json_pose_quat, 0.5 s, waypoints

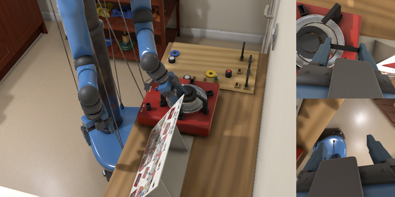R 403 -488 146, 4 -3 -100, -34 -94 2, 94. L 578 -153 164, 54 20 -82, 34 -94 0, 63. Base. Camera 1166 -1031 1259, -46 52 -71, 80 60 -8
{"right": {"position": [0.403, -0.488, 0.146], "rotation": [0.014, 0.985, -0.172, 0.022], "gripper": 0.094}, "left": {"position": [0.578, -0.153, 0.164], "rotation": [0.053, -0.940, -0.163, -0.296], "gripper": 0.063}, "base": [0.000, 0.000, 0.000]}

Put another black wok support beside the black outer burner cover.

{"right": {"position": [0.402, -0.487, 0.146]}, "left": {"position": [0.578, -0.153, 0.162], "rotation": [0.050, -0.940, -0.162, -0.296], "gripper": 0.053}}
